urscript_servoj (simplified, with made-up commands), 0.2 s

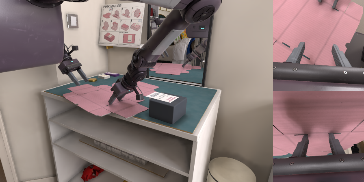R joints 87 27 -126 93 -14 8 -107, 477 36 24, 8 64 -76, -99 12 0, 47. L joints 86 76 -111 107 -38 21 -133, 452 235 91, 16 -62 -77, -97 -25 0, 64. Torso joints 744. Base. Camera -143 -492 343, 79 52 -32, 55 -83 1
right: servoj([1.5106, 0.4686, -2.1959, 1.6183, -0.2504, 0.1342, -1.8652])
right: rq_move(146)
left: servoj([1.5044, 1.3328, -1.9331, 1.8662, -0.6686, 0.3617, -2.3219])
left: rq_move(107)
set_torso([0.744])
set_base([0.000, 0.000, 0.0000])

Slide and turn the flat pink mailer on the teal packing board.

right: servoj([1.5015, 0.4251, -2.1858, 1.4984, -0.2970, 0.2955, -1.9745])
right: rq_move(161)
left: servoj([1.4904, 1.3210, -1.9384, 1.8520, -0.6532, 0.3613, -2.3263])
set_base([0.000, 0.000, -0.0001])
